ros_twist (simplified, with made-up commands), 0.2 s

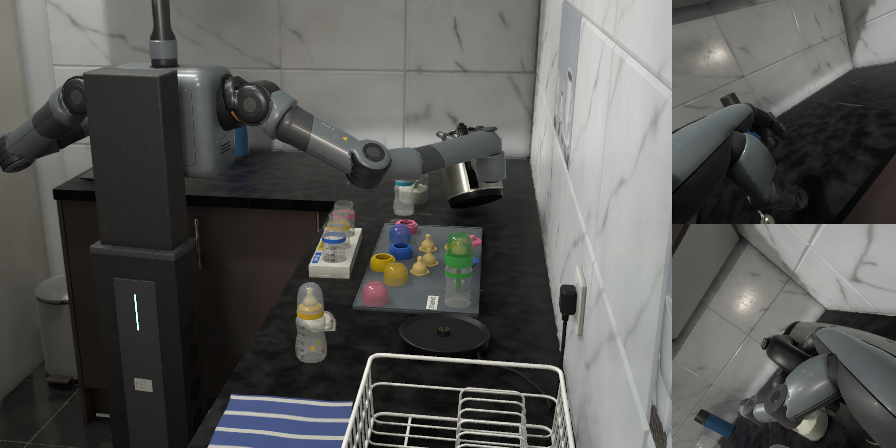R 492 -611 210, 43 90 0, 90 -43 -4, 16, tips 46 4 121, 23 44 117, 6 29 104, -12 26 64. L 507 186 195, 24 -38 -90, -91 24 -34, 68, tips 16 -4 123, 27 -88 125, 6 -89 125, -13 -40 67. Base. Camera -1731 -927 727, 91 26 -32, 27 -96 -1

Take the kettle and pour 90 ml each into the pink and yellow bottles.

right_twist: {linear: {x: 0.006, y: 0.002, z: 0.025}, angular: {x: 0.02, y: -0.08, z: 0.03}}
right_gripper: {position: 0.015}
right_thumb: {thumb_x: 0.000, thumb_y: 0.000, thumb_z: 0.000}
right_index: {index_x: -0.004, index_y: -0.007, index_z: -0.001}
right_middle: {middle_x: 0.000, middle_y: 0.000, middle_z: 0.000}
right_ring: {ring_x: 0.000, ring_y: 0.000, ring_z: 0.000}
left_twist: {linear: {x: 0.000, y: 0.000, z: 0.000}, angular: {x: 0.00, y: 0.00, z: 0.00}}
left_gripper: {position: 0.068}
left_thumb: {thumb_x: 0.000, thumb_y: 0.000, thumb_z: 0.000}
left_index: {index_x: 0.000, index_y: 0.000, index_z: 0.000}
left_middle: {middle_x: 0.000, middle_y: 0.000, middle_z: 0.000}
left_ring: {ring_x: 0.000, ring_y: 0.000, ring_z: 0.000}
cmd_vel: {linear: {x: 0.000, y: 0.000}, angular: {z: 0.00}}
